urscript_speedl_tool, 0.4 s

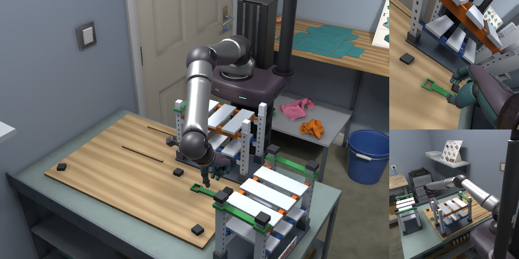R 34 892 1056, 0 100 -1, 56 1 83, 30, tips 15 25 125, 24 69 125, 6 69 125, -10 40 66, -21 39 60. Base. Camera 969, -1 55 83, 100 2 0

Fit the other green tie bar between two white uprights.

speedl(in_tool([0.000, -0.003, 0.004, 0.00, 0.01, -0.02]), a=5)
rq_move(176)
set_thumb([0.000, 0.000, 0.000])
set_index([0.000, 0.000, 0.000])
set_middle([0.000, 0.000, 0.000])
set_ring([0.000, 0.000, 0.000])
set_little([0.000, 0.000, 0.000])
set_base([0.000, 0.000, 0.000])
